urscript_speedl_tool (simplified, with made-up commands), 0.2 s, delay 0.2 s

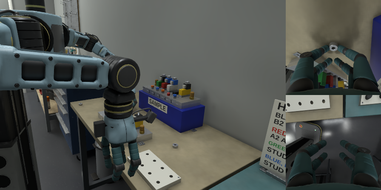R -47 297 383, 0 100 0, 47 0 -88, 32, tips 19 -24 131, 19 24 131, -19 24 131, -19 -24 131. L -74 415 1051, 3 93 -37, 100 0 7, 17, tips 19 17 131, 19 -16 131, -19 -10 129, -19 10 129. Base. Camera 1288, 1 30 95, 100 -2 0

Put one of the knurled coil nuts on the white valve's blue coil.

right: speedl(in_tool([0.000, 0.000, 0.000, 0.00, 0.00, 0.00]), a=5)
right: rq_move(183)
right: set_thumb([0.000, 0.000, 0.000])
right: set_index([0.000, 0.000, 0.000])
right: set_middle([0.000, 0.000, 0.000])
right: set_ring([0.000, 0.000, 0.000])
left: speedl(in_tool([-0.113, 0.053, -0.052, -0.19, 0.14, -0.65]), a=5)
left: rq_move(251)
left: set_thumb([0.000, 0.000, 0.000])
left: set_index([0.000, 0.000, 0.000])
left: set_middle([0.000, 0.000, 0.000])
left: set_ring([0.000, 0.000, 0.000])
set_base([0.000, 0.000, 0.00])
